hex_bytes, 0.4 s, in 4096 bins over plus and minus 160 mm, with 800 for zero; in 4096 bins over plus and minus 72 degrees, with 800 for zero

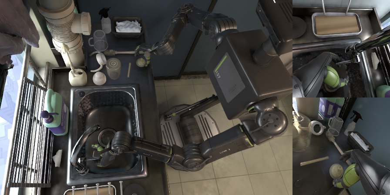R 76 983 721, -15 98 -10, -62 -1 78, 66, tips 15 6 124, 24 88 126, 7 88 125, -10 40 66, -22 39 60. L -132 989 193, -65 64 41, -14 -63 76, 43, tips 15 -18 125, 23 -76 125, 7 -76 125, -10 -40 66, -21 -39 60. Base. Camera 1015, 9 89 44, 99 -10 0

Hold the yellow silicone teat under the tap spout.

7E27FF87F7FA7F780C4DE8008008008008008008008008008008008008008008007F98067F78008008008B8800800800800800800800800800800800800800800800800800800
